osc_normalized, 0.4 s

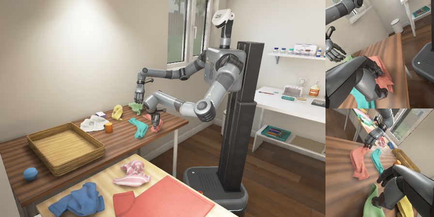R 584 -281 841, 0 1 -100, 22 98 1, 40, tips 17 18 124, 26 76 124, 6 75 125, -15 75 121. L 473 46 782, 1 0 -100, 22 98 0, 40, tips 17 -18 123, 26 -75 125, 6 -75 125, -15 -75 121. Base. Camera 510 1284 1378, -6 -93 -36, -100 6 2

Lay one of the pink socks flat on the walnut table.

[0.002, -0.005, 0.001, 0.000, 0.000, 0.000, 0.16, 0.000, 0.000, 0.000, 0.000, 0.000, 0.000, 0.000, 0.000, 0.000, 0.000, 0.000, 0.000, 0.001, 0.000, -0.102, 0.000, 0.000, 0.000, 0.17, 0.000, 0.000, 0.000, 0.000, 0.000, 0.000, 0.000, 0.000, 0.000, 0.000, 0.000, 0.000, 0.000, 0.000, 0.000]
